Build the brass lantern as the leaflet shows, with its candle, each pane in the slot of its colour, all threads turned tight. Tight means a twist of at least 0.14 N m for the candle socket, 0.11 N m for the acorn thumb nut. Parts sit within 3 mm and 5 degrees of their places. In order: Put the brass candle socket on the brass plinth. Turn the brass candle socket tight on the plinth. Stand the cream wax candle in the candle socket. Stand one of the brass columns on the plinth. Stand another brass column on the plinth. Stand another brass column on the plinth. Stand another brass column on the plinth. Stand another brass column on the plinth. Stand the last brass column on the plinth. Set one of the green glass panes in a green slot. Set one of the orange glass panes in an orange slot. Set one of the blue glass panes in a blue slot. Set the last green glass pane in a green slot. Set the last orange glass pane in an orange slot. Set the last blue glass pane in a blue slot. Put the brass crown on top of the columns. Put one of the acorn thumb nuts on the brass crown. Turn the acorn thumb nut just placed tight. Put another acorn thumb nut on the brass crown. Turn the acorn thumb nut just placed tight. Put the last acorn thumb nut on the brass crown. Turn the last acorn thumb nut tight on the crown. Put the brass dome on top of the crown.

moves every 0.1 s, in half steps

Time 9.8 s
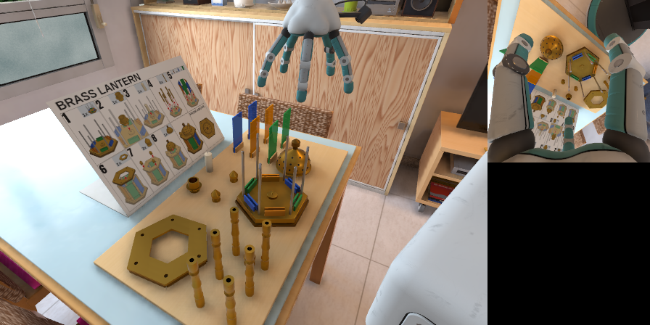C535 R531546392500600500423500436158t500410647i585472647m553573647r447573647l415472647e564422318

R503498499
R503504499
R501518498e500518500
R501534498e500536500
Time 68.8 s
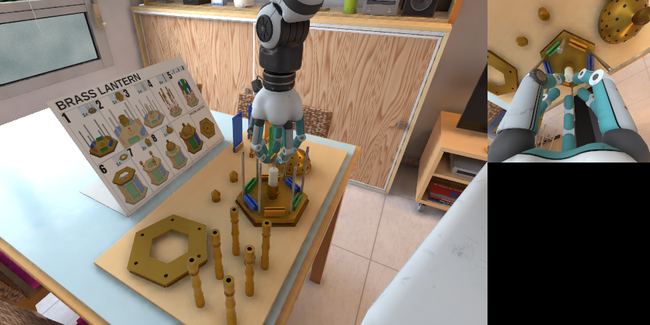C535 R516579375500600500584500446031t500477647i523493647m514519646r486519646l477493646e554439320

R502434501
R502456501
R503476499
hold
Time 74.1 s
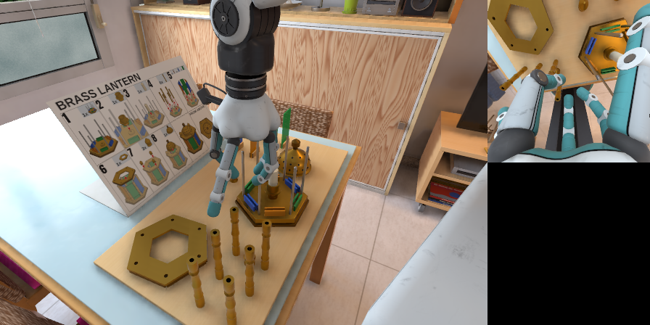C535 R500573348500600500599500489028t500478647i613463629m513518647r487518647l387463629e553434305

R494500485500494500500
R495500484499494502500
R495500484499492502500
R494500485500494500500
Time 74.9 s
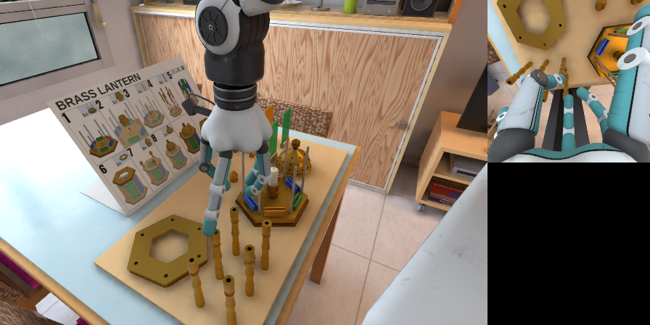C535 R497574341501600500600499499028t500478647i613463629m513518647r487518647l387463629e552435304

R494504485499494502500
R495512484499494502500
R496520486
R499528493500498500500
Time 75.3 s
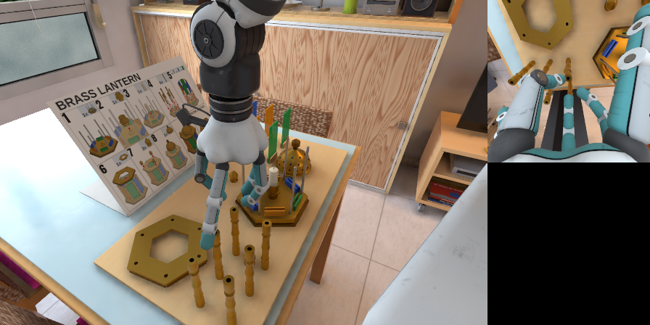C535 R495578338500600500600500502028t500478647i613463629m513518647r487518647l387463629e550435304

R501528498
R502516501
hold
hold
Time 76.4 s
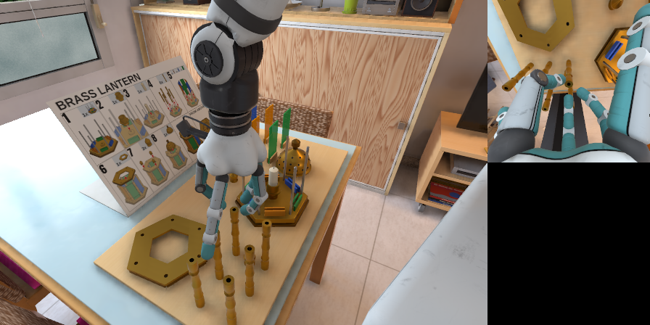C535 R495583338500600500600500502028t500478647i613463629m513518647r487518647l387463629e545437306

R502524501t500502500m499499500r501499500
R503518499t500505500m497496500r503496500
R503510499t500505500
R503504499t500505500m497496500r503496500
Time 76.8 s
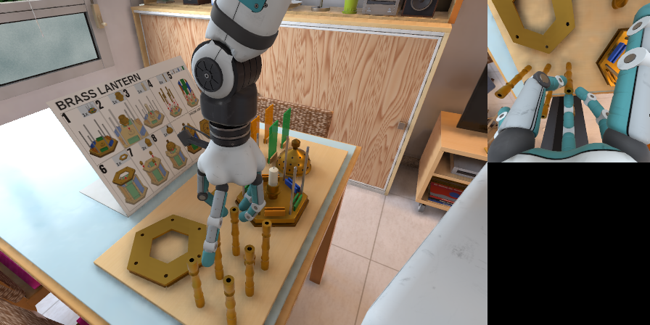C535 R495587338500600500600500502021t500482647i613463629m511515647r489515647l387463629e542439308

Rt500505500m497496500r503496500
Rt500505500m497496500r503496500
Rt500505500m497495500r504495500
Rt500501499m499499499r501499499
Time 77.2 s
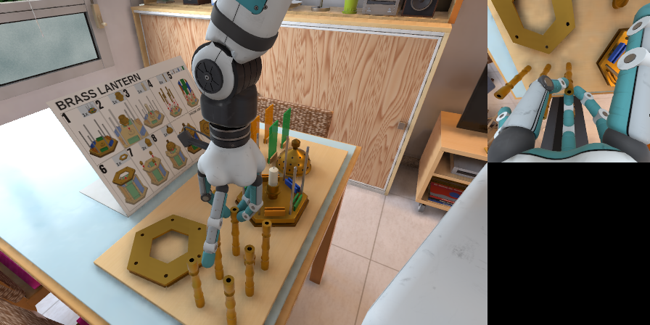C535 R495587338500600500600500502012t500487648i613463629m509512648r491512648l387463629e542439308

Rt500507496i499501501m496495496r504495496l502500502
Rt500513492i496502504m493491493r507490493l506502505
Rt500517489i493502506m491488491r509487491
R503496499t500516490i492502506r509488491l506502505
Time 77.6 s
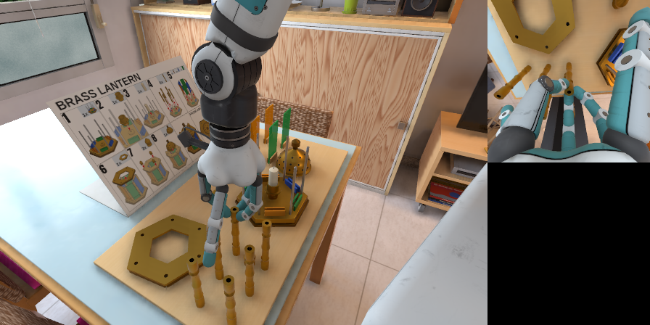C535 R495587338500600500600500502010t500488646i609465633m508511646r492511647l392465634e542439309

R503484499i493502505l506502505
R503466499i494502505l506502505
R503440499i494502504m491489492l506502504
R505416503t500515491i494502504l506502504
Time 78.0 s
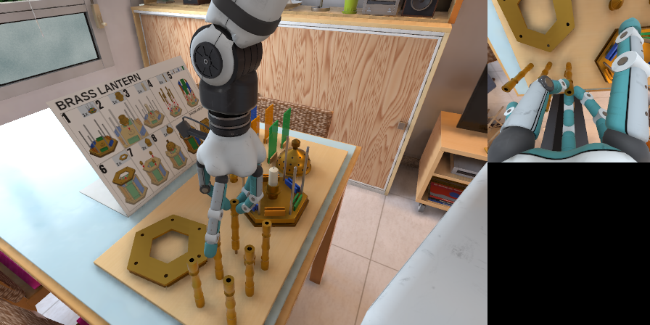C535 R495583338500600500600500502009t500488646i602467638m509511646r492511646l398467638e547437305

R517402511l506502504
R533400523i496501502l506502504
R555414537500502500500
R572432548i496501502l502501501
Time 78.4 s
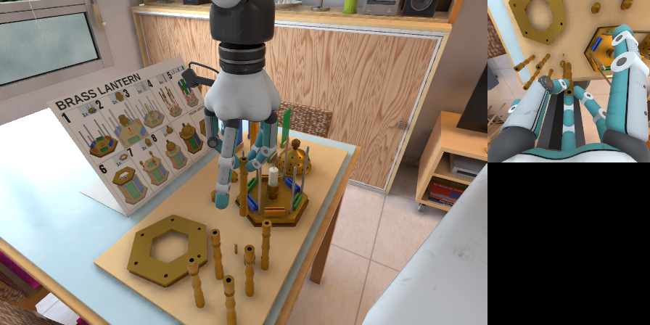C535 R501561343499600500600501502009t500488646i595469643m509511646r492511646l406469643e563431297

R581444556500504500500i496501502m490489492
R582448558
R579450555499502497500i497501501l501500500
R571456550499502497500
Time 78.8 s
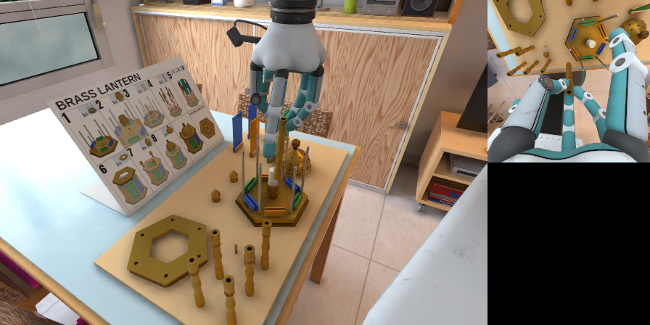C535 R518549355499600500600501500009t500488646i591470644m508511646r492511646l407470644e573429291

R551476537501502498500i498501501l502501501
R530498521l503501501
R514504508
hold
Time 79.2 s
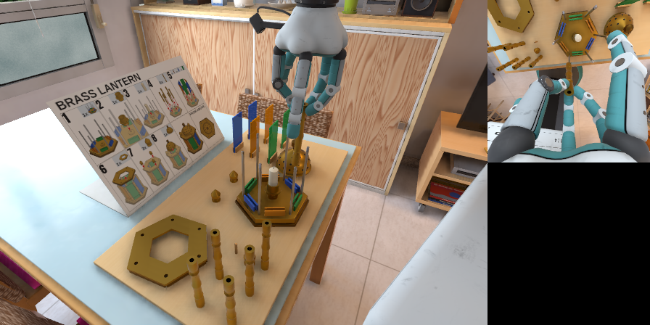C535 R525547360499600500600501499009t500488646i589471645m508511646r492511646l410471645e575429290

hold
hold
hold
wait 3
R502500501
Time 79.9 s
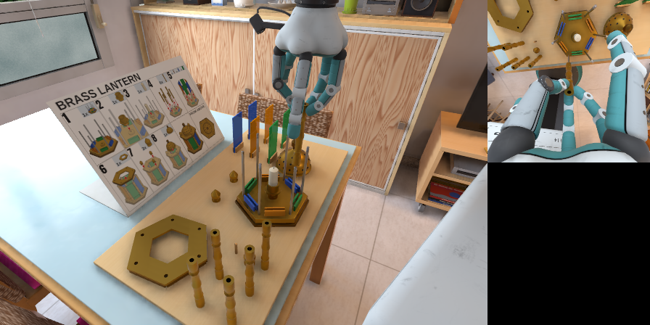C535 R525547360500600500600500499009t500488646i589471645m508511646r492511646l411471645e575429290

hold
R502504501
R502508501
R502510501
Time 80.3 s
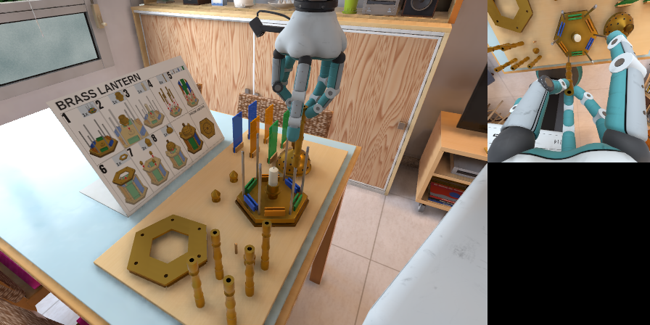C535 R525548360500600500600500499009t500488646i589471645m508511646r492511646l411471645e574429290

R502508501
R503508499
R503508499
hold
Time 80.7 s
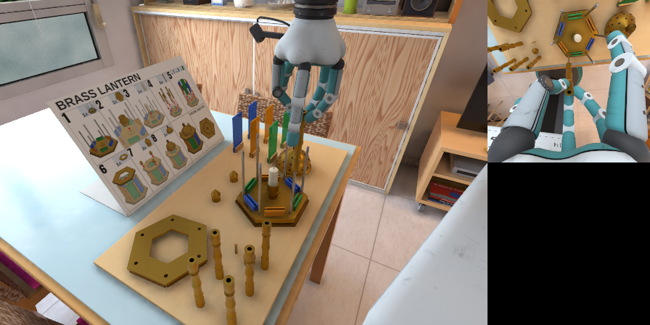C535 R525550360500600500600500499009t500488646i589471645m508511646r492511646l411471645e573429292

hold
hold
R500512500501500498500
R497528501
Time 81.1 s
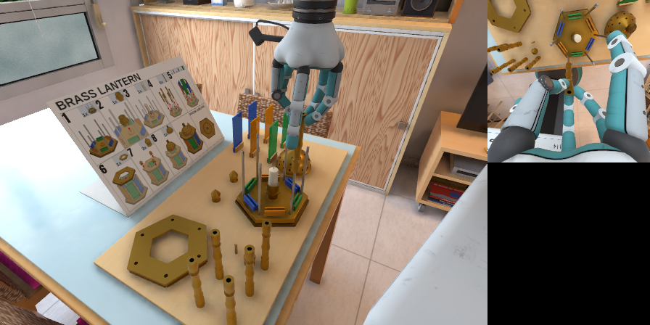C535 R525551360500600500600500499009t500488646i589471645m508511646r492511646l410471645e573429292

R497548501501500498500
R500562500
R503568499
R503570499500500500500
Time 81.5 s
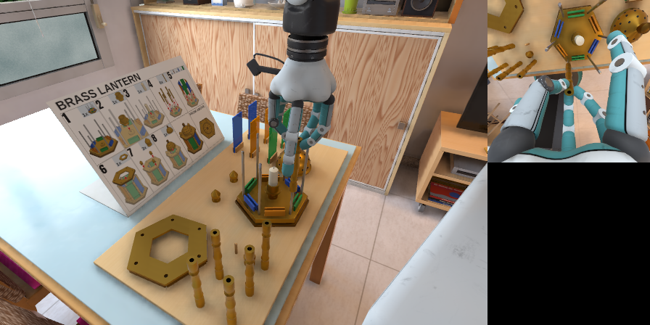C535 R524566360501600500600499499009t500488646i589471645m508511646r492511646l410471645e567431300

R503570499
R503566499
R502554501
R502540501t500511494m492492494r507491494
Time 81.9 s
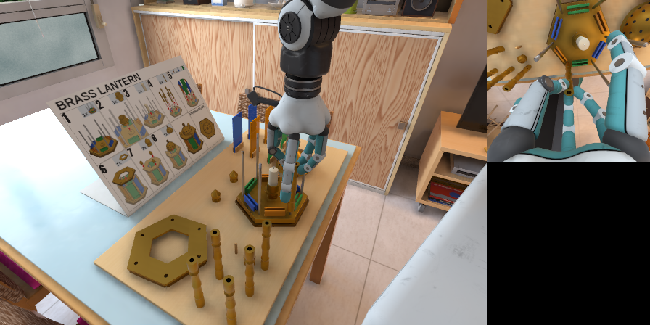C535 R524578360502600500600498499009t500488646i589471645m508511646r492511647l410471645e560434310

R503524499t500504498m497497498r503497498
R502510501t500499500m501500500r501500500
Rm501500500r500500499
Rt500499499m501500499r500500499
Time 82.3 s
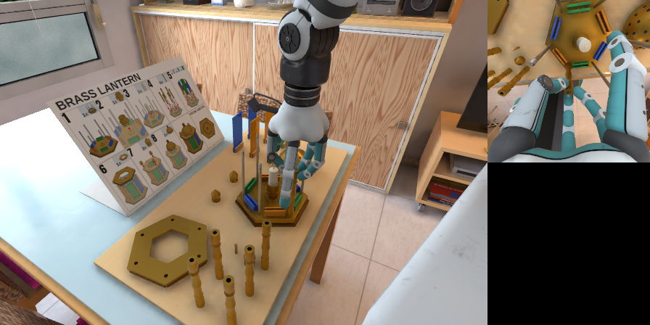C535 R524582360502600500600498499013t500487647i589471645m509512647r491512647l410471645e558435313

Rm501501499r500500499
R501500498t500497500m502503500r499502500
Rt500493500i508497496m504505500r497505499l492497496
Rt500493500i513496492r496506499l487496492
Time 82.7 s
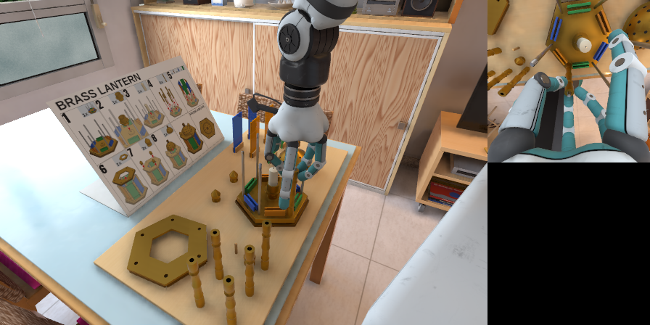C535 R524582360501600501600499499019t500483646i591470645m511515646r489514647l409470644e558435313

R503498499t500495500i513496492r498504500l487496492
R503496499i513496491l488496491
R503484499i512496491l491497493
R501468498i509497493l493498495
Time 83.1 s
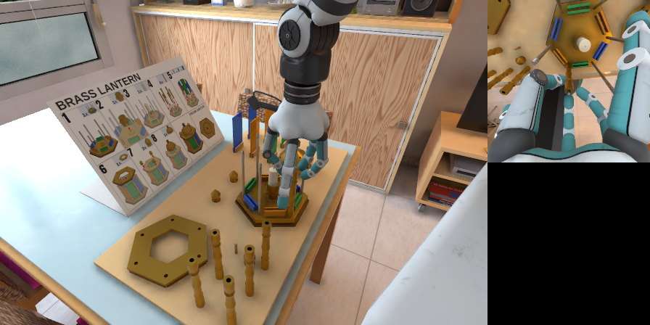C535 R524581360501600501600499499027t500478646i607465634m513517646r487518646l394465634e558435312

R496448486500498500500
R489436471500494500500i502499498l496499497
R474458443499484502500i501500499
R460492419499476502500
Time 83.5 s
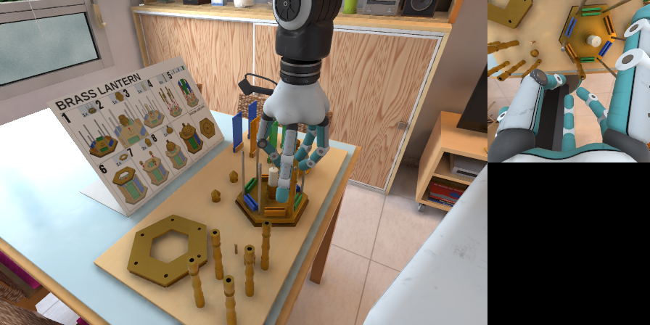C535 R520570351501600501600499507028t500478646i611464631m513517646r487518647l388464630e564431302

R455514407497470501500
R455520407497470501500i502499498
R462528420499476502500
R471536436499482502500
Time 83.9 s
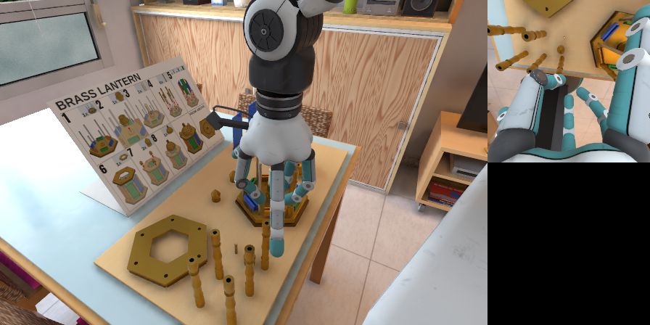C535 R511575333501600501596499526028t500478646i612463630m513517646r487518647l388464630e562431298

R485538465499490502500i501500499
R497532489
R503518499
hold
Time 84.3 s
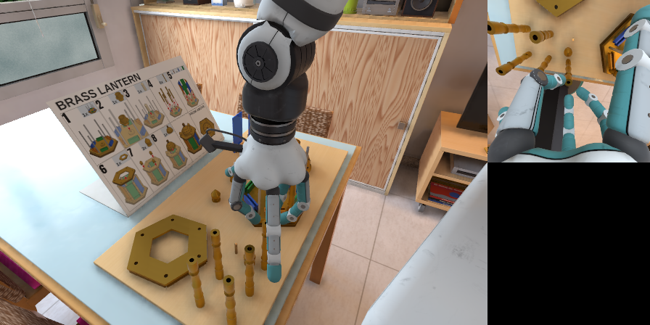C535 R509581330500600501596499529028t500478646i611464631m513517646r487518647l388464630e556433300

hold
hold
hold
R499506502
R499516502
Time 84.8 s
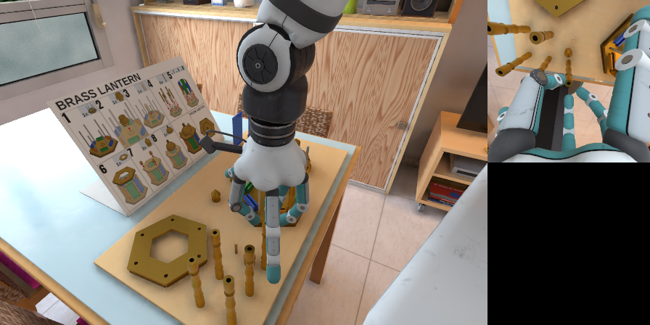C535 R509582330500600500596500529028t500478646i611464631m513517646r487518647l388464630e555433300

R500522500
R502524501t500501500m499500500r501499500
R502520501499500502500t500504500m497497500r503496500
R502512501
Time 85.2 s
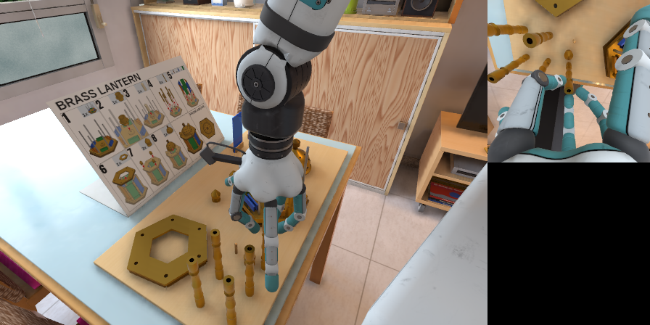C535 R509587330500600500596500529023t500481646i611464631m512516646r489516647l388464630e550435303

Rt500504500m497496500r503496500
Rt500504500m497496500r503496500
Rt500504500m497496500r503496500
Rt500504501m497496500r503495500
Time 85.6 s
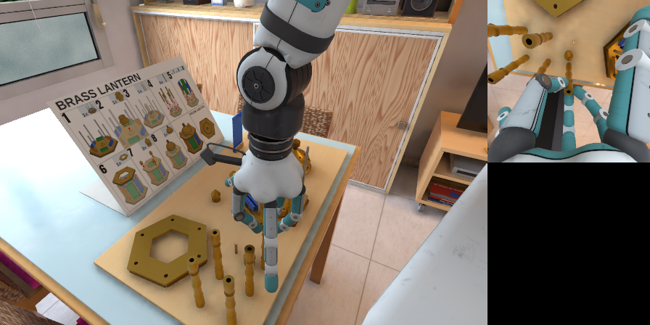C535 R509587330500600500596500529014t500485646i611464631m509512647r492512647l388464630e550435304

Rm497496500r503495500
Rt500505497i501500499m497496497r503495497l501500501
Rt500511492i498501502m494492493r506492493l505501504
Rt500516489i495502504m492489491r509488490l506502505
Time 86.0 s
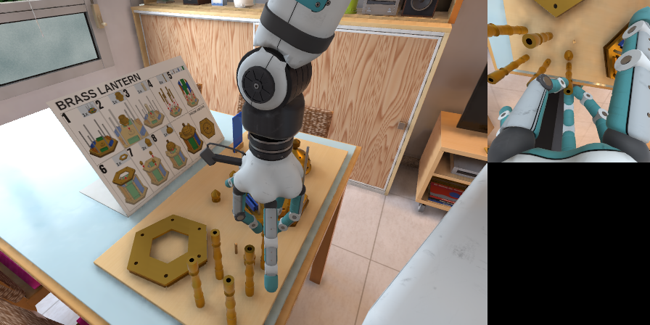C535 R509587330500600500596500529010t500486646i610465632m508511646r493511647l390464632e550435304

Ri493502506r508489491l506502505
Ri494502505r508488492l506502505
R503490499i494502505l506502505
R503474499l506502504
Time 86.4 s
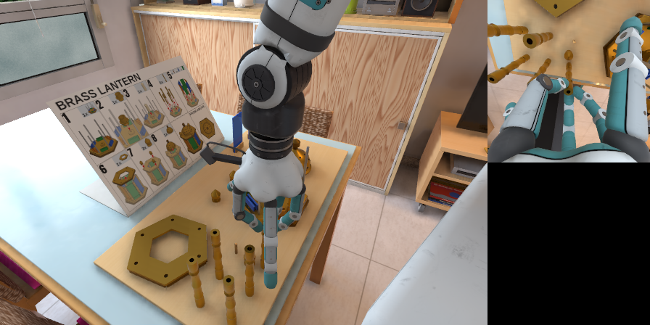C535 R509587330500600500596500529010t500486646i603467638m507511646r493511646l396466637e551435303

R503446499m493489493l506502504
R503414499l506502504
R504390502i499500501l506502504
R504378502
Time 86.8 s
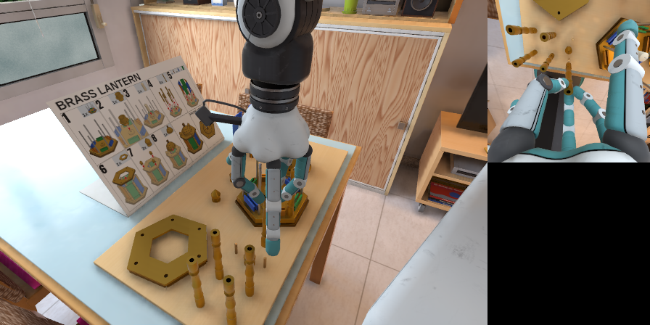C535 R509567330499600500596501529010t500487646i600468640m508510646r493510646l405469643e565430294

R511382517498498499500
R526394544498496499500
R542422573501494498500
R554456598501494498500
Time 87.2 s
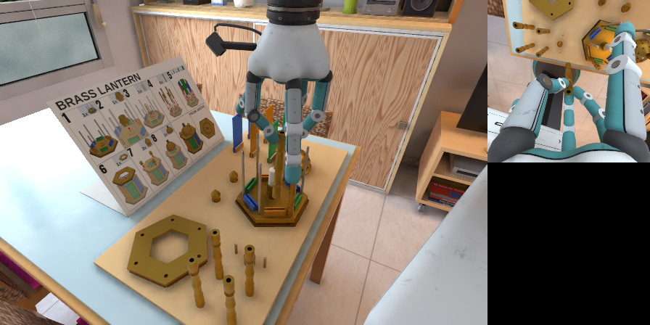C535 R515547341499600500595501532010t500487646i598468641m508510646r493510646l406470643e579429284

R559478610499494497500
R561484613501492498500
R562484611501492498500
R562484607501494498500
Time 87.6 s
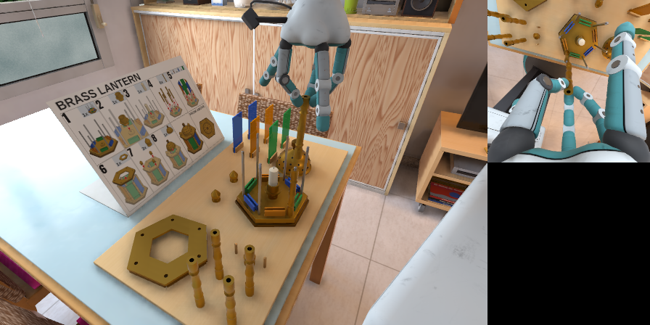C535 R526544362499600500593501536010t500487646i598468641m508510646r493510646l406470644e575429289

R550492589501496498500
R532504558
R518510530503498499500
hold
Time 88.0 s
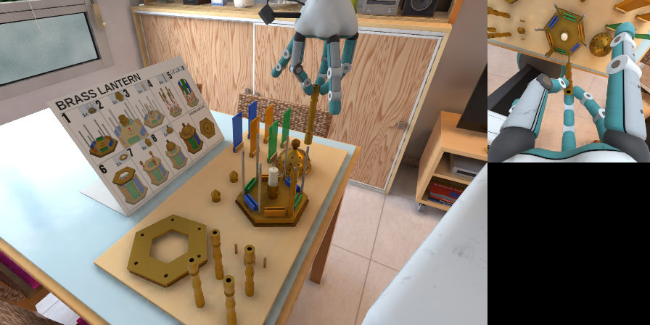C535 R533544375500600500592500539010t500487646i598468641m508510646r493510646l406470644e572430296

hold
hold
hold
hold
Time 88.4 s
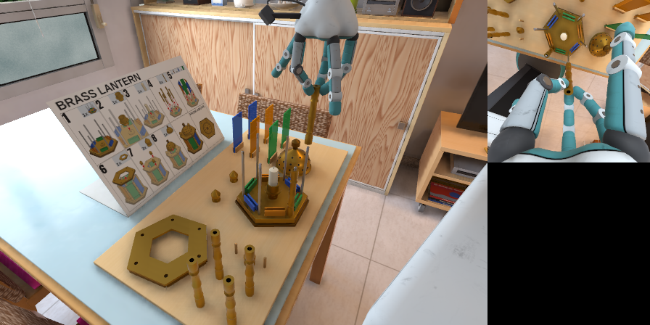C535 R534544375500600500592500539010t500487646i598468641m508510646r493510646l406470644e572430296

hold
hold
R504500500
R505500498
R504504497
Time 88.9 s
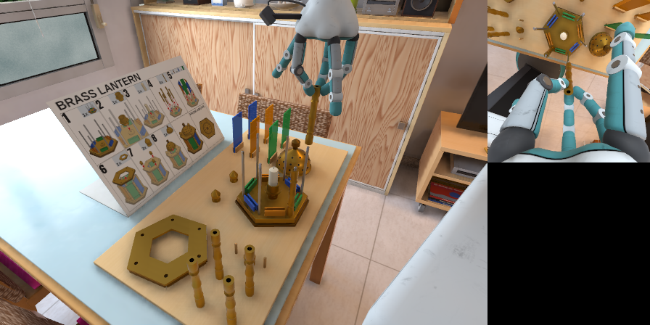C535 R534545375500600500592500539010t500487646i598468641m508510646r493510646l406470644e572430296

R503506499
R502508501
R502510501
R501510498
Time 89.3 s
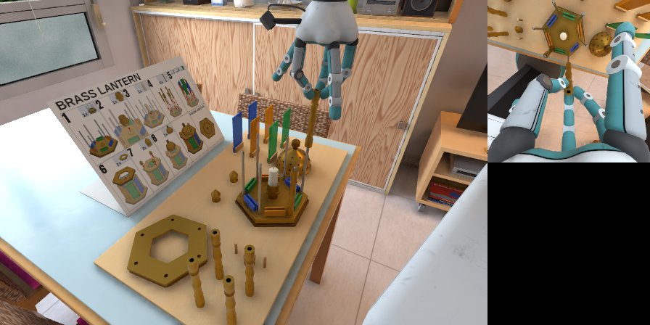C535 R534546375500600500592500539010t500487646i598468641m508510646r493510646l406470644e572430298

R501508498
hold
R503500499
hold
hold
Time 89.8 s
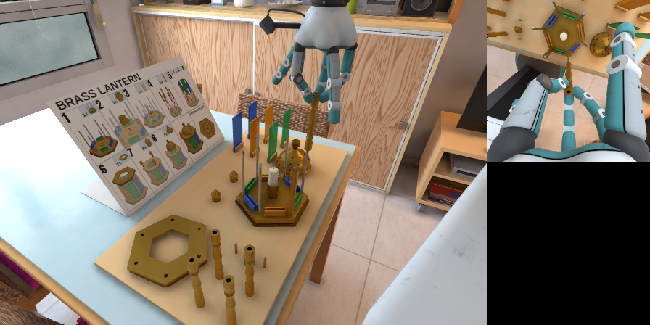C535 R534548375500600500592500539010t500487646i598468641m508510646r493510646l406470644e571430298

R505500503
R507500504498500499500
R509502505
R508506502
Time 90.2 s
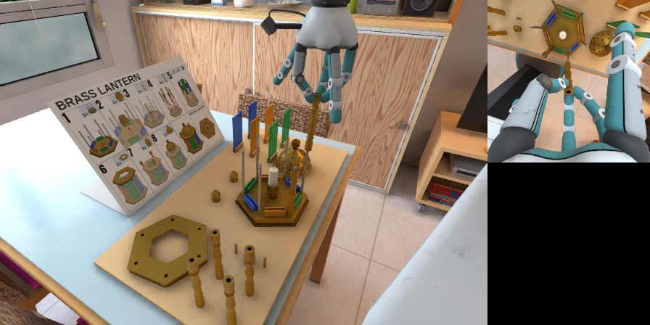C535 R535549376500600499592500539010t500487646i598468641m508511646r493511646l406470644e571430299

R506510501t500515491m494488493r507488492
R503512499
hold
hold
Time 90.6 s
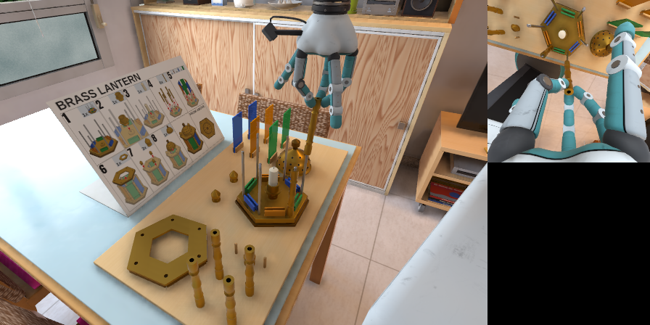C535 R535551376500600499592500539010t500487646i598468641m508510646r493511646l406470644e570430300

R503498499
hold
R503500499
R496510498
R491524495
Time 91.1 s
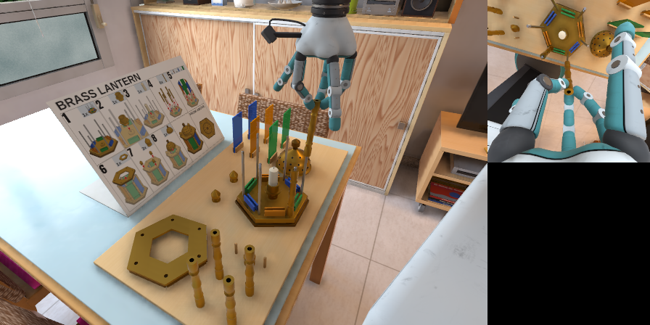C535 R535553376500600499592500539010t500487646i598468641m508510646r493511646l406470644e570431301

R493544496
R496560498
R500568500
R503570499
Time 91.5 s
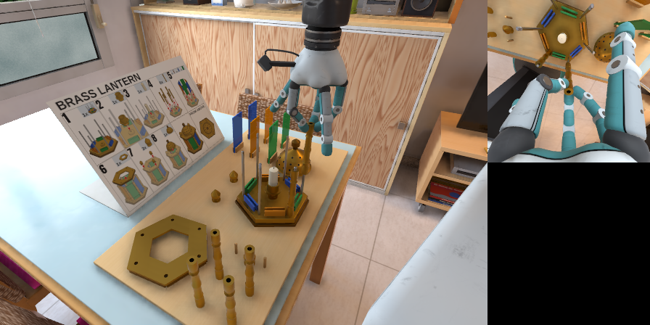C535 R534566375501600499592500539010t500487646i598468641m508510646r493511646l406470644e566433308

R503568499
R501566498
R501554498
R503540499t500512493m495491494r506491494
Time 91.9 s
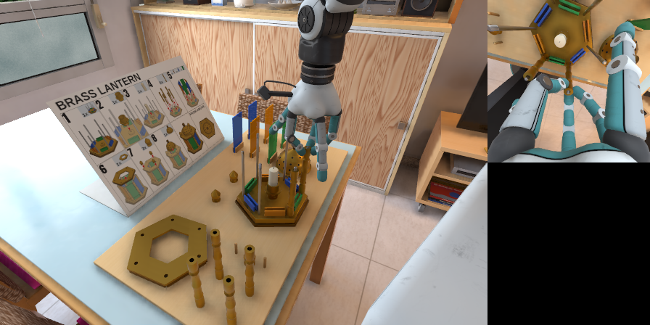C535 R534579375501600499592500539010t500487646i598468641m508510646r493510646l406470644e561437318

R502522501t500504498i501500500m498497498r502497498
R502510501t500499500m500501500r499500500
hold
Rm501500500r500501500
Rt500500499i499500501m501501500
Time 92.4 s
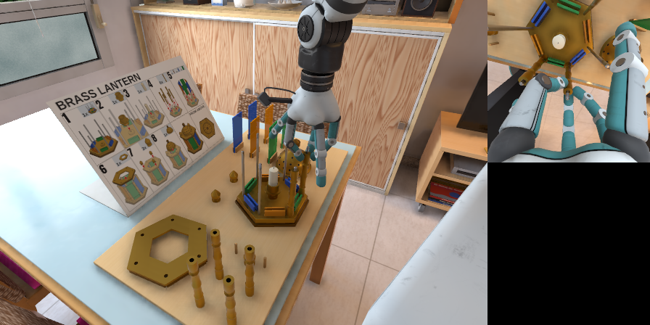C535 R534582375501600499592500539014t500484646i599468641m508512647r491512647l406470644e560438321

R501500498t500497499i500500501m503502499r499503499
Rt500493500i504498497m504506500r496506499l494498496
Ri507498495l489497493
Rt500497501i511496491l486495490
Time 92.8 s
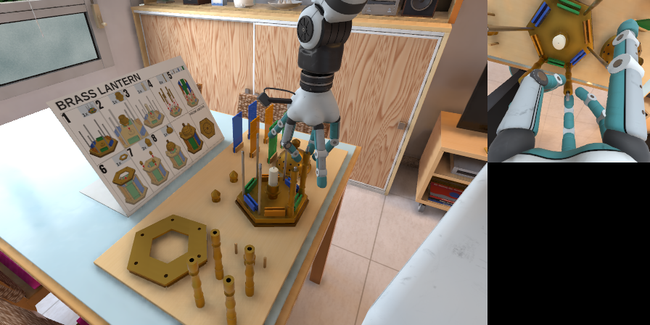C535 R533582375501600500592500539026t500478646i602467638m512517646r488517646l398467639e560438321

R503494499i509497493l488496490
R503480499i507498494l492497493
R501458498l496499497
R497424494i504499496l496499496
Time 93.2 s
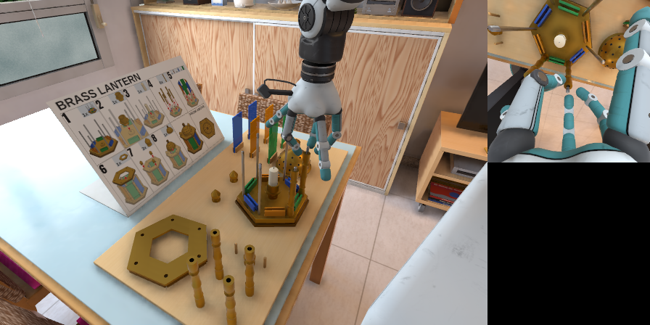C535 R533578375500600500592500539027t500478647i610464632m513518647r487518646l390464632e562436318

R486404483500502500500l497499497
R460430453500506500500
R432472424498508499500
R417504407498510499500
